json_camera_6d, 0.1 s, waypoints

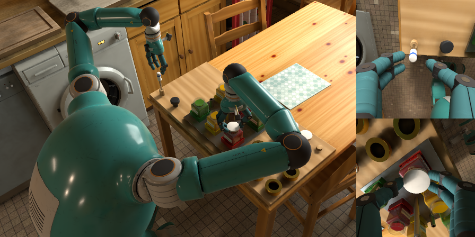R 198 26 1173, 11 68 73, -99 14 2, 37, tips 0 -27 145, 12 27 146, -12 27 146. L -80 -209 1363, 10 68 73, 60 54 -59, 34, tips 0 26 145, 12 -25 147, -12 -25 147. Base. Camera 1747, -11 -68 -73
{"right": {"position": [0.198, 0.026, 1.173], "rotation": [0.084, 0.724, -0.685, -0.991, 0.136, 0.022], "gripper": 0.037, "thumb": [0.000, -0.027, 0.145], "index": [0.012, 0.027, 0.146], "middle": [-0.012, 0.027, 0.146]}, "left": {"position": [-0.080, -0.209, 1.363], "rotation": [0.796, -0.492, 0.352, 0.597, 0.543, -0.591], "gripper": 0.034, "thumb": [0.000, 0.026, 0.145], "index": [0.012, -0.025, 0.147], "middle": [-0.012, -0.025, 0.147]}, "base": [0.000, 0.000, 0.000]}

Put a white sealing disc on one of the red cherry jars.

{"right": {"position": [0.198, 0.027, 1.174], "rotation": [0.084, 0.723, -0.685, -0.991, 0.135, 0.022], "gripper": 0.041, "thumb": [0.000, -0.029, 0.146], "index": [0.012, 0.030, 0.147], "middle": [-0.012, 0.030, 0.146]}, "left": {"position": [-0.080, -0.209, 1.363], "rotation": [0.788, -0.502, 0.357, 0.608, 0.538, -0.584], "gripper": 0.034, "thumb": [0.000, 0.026, 0.145], "index": [0.012, -0.025, 0.147], "middle": [-0.012, -0.025, 0.147]}, "base": [0.000, 0.000, 0.000]}
